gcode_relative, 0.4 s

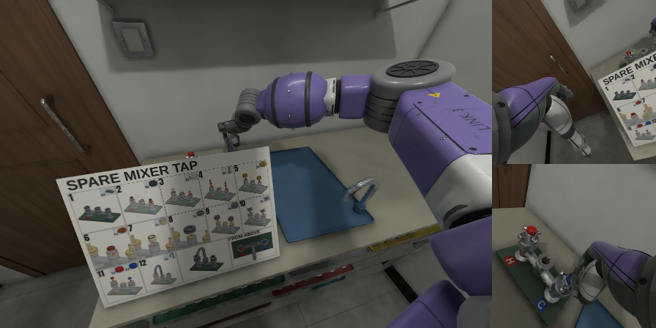R 632 -186 127, 1 1 -100, 100 9 1, 0, tips 17 40 106, 19 51 107, 6 44 74, -10 40 66. L 401 291 320, 0 0 -100, -100 0 0, 96, tips 15 12 123, 21 -106 124, 4 -106 125, -13 -107 122. Base. Head -24 41. Camera 157 -34 486, 69 -31 -65, -41 -91 0

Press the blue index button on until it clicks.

T1 G91 G1 X-0.1 Y-0.7 Z-5.1 A0.0 B0.0 C0.0 S0.2
T1 M100 (thumb) 0.1 4.5 -2.9
T1 M100 (index) 0.6 -3.8 -2.5
T1 M100 (middle) 0.5 -0.1 -4.6
T1 M100 (ring) 0.0 -0.2 -5.0
